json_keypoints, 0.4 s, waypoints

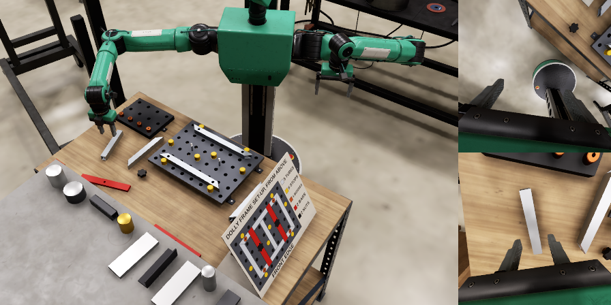R 493 -595 100, 1 0 -100, 13 99 0, 48. L 382 333 332, 0 0 -100, 0 -100 0, 110. Base. Camera 1726 176 1411, -67 -13 -74, -16 99 -3
{"right": {"points": [491.9, -594.8, 220.1, 488.3, -628.8, 100.2, 496.9, -561.4, 100.0]}, "left": {"points": [381.8, 333.1, 451.6, 382.3, 267.8, 331.7, 382.3, 397.8, 331.5]}, "base": [0.0, 0.0, 0.000]}

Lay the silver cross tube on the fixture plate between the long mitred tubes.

{"right": {"points": [484.4, -596.9, 142.6, 480.8, -630.9, 22.6, 489.4, -563.5, 22.5]}, "left": {"points": [381.7, 333.2, 451.6, 382.2, 268.0, 331.7, 382.2, 398.0, 331.5]}, "base": [0.2, 0.0, 0.000]}
